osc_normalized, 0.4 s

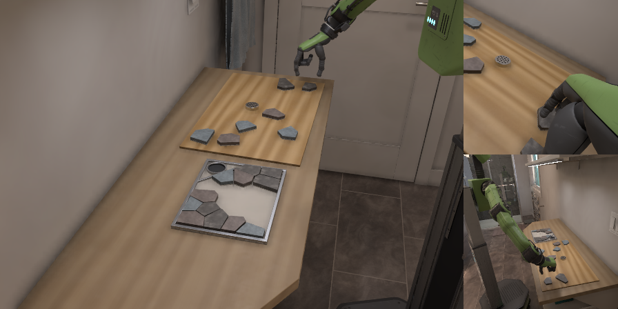R 153 -677 76, 5 23 -97, 97 -22 0, 38, tips 15 11 124, 15 83 125, 6 44 74, -10 40 66. Base. Camera 651 853 732, -13 -84 -53, -99 15 1

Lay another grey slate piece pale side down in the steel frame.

[-0.074, -0.081, 0.009, -0.035, -0.002, -0.063, 0.20, 0.000, 0.000, 0.000, 0.000, 0.000, 0.000, 0.000, 0.000, 0.000, 0.000, 0.000, 0.000, 0.000, 0.000, 0.000]
